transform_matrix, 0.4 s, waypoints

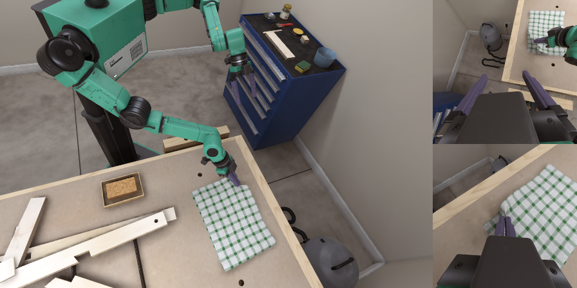R 671 -113 50, 61 0 -80, 0 -100 0, 2. L 564 158 262, 51 -28 -81, -49 -87 0, 80. Camera 630 -545 897, -11 56 -82, 91 39 14
right matrix: 0.795 0.001 0.606 0.671 -0.001 -1.000 0.003 -0.113 0.606 -0.003 -0.795 0.050; gripper: 0.002
left matrix: 0.706 -0.488 0.513 0.564 -0.397 -0.873 -0.283 0.158 0.586 -0.004 -0.810 0.262; gripper: 0.080

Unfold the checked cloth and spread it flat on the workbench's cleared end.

right matrix: 0.797 -0.004 0.604 0.653 -0.002 -1.000 -0.005 -0.121 0.604 0.003 -0.797 0.120; gripper: 0.000
left matrix: 0.707 -0.497 0.502 0.517 -0.406 -0.867 -0.288 0.116 0.579 -0.001 -0.815 0.232
